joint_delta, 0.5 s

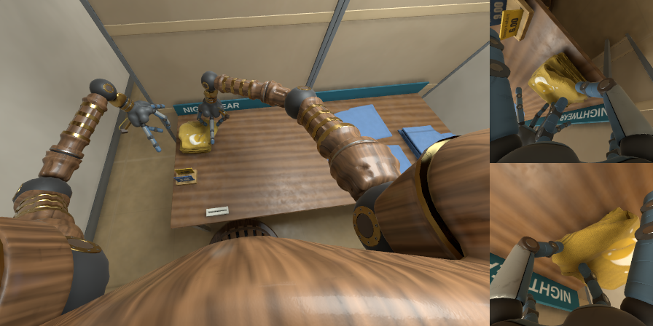R joints 10 68 -89 63 75 -74 -34, 772 82 101, 0 15 -99, 4 99 15, 49, tips 0 -34 179, 146 0 158, 0 35 178, -144 0 160. L joints 58 59 -77 83 81 -89 -70, 724 332 168, 0 -42 -91, 1 91 -42, 30, tips 0 25 179, 146 0 158, 0 -25 179, -146 0 157. Torso joints 445. Base. Camera 101 -7 869, 44 -7 -89, -16 -99 0

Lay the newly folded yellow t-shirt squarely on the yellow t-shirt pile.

R549459528527516550466501t500499500i500500500m500500500r497500497 L500500500500500500500501t500500500i500500500m500499500r500500500 B500500500
